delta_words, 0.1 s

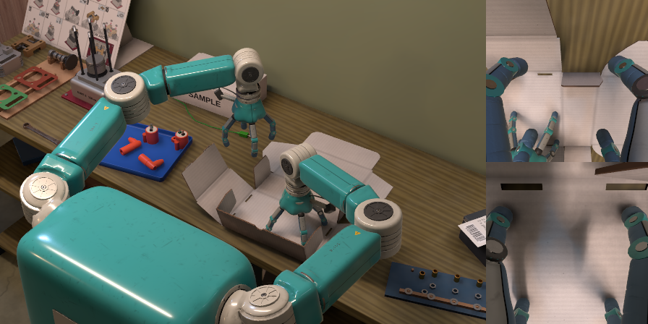R 113 1284 1271, 0 100 0, -98 0 -22, 126, tips 0 -73 123, 73 0 123, 0 73 123, -73 0 123. L 0 1142 1444, 0 100 -2, -21 2 98, 103, tips 0 59 124, 57 0 123, 0 -57 123, -57 0 123. Base. Camera 1296, -1 64 76, 100 1 0

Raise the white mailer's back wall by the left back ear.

R down 15 near 2 tipnear 1 close 9t500506502i494500502m500493503r504500501 L right 18 down 10 away 9 cw 2 tipright 1 close 7t500497500i495500500m500505500r505500500 B500500500
